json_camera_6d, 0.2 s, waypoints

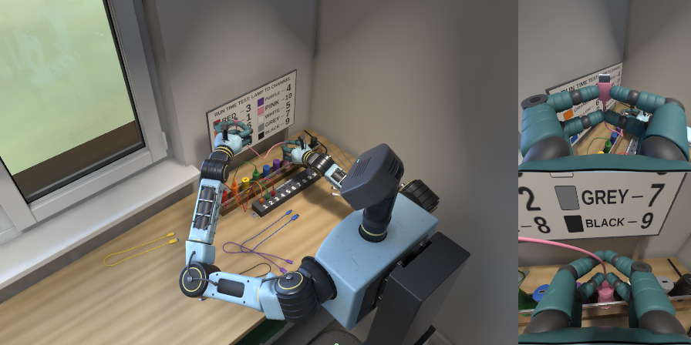R 111 -103 1749, -55 -34 76, 81 -41 41, 0, tips 18 -5 131, 19 5 132, -19 9 132, -19 -7 132. L -69 -154 1385, 26 -68 69, 97 17 -19, 10, tips 19 13 108, 19 -14 109, -19 -7 109, -19 6 109. Base. Camera 1294, -2 -71 -70
{"right": {"position": [0.111, -0.103, 1.749], "rotation": [-0.177, -0.844, -0.507, 0.814, -0.415, 0.407], "gripper": 0.000, "thumb": [0.018, -0.005, 0.131], "index": [0.019, 0.005, 0.132], "middle": [-0.019, 0.009, 0.132], "ring": [-0.019, -0.007, 0.132]}, "left": {"position": [-0.069, -0.154, 1.385], "rotation": [-0.016, -0.713, -0.701, 0.967, 0.168, -0.193], "gripper": 0.010, "thumb": [0.019, 0.013, 0.108], "index": [0.019, -0.014, 0.109], "middle": [-0.019, -0.007, 0.109], "ring": [-0.019, 0.006, 0.109]}, "base": [0.000, 0.000, 0.000]}

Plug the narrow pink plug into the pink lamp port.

{"right": {"position": [0.111, -0.100, 1.752], "rotation": [-0.181, -0.849, -0.497, 0.815, -0.412, 0.408], "gripper": 0.000, "thumb": [0.018, 0.007, 0.125], "index": [0.019, -0.014, 0.122], "middle": [-0.019, -0.010, 0.122], "ring": [-0.019, 0.012, 0.123]}, "left": {"position": [-0.070, -0.154, 1.386], "rotation": [-0.016, -0.714, -0.700, 0.967, 0.168, -0.193], "gripper": 0.000, "thumb": [0.019, 0.011, 0.108], "index": [0.019, -0.010, 0.107], "middle": [-0.019, -0.003, 0.106], "ring": [-0.019, 0.002, 0.106]}, "base": [0.000, 0.000, 0.000]}
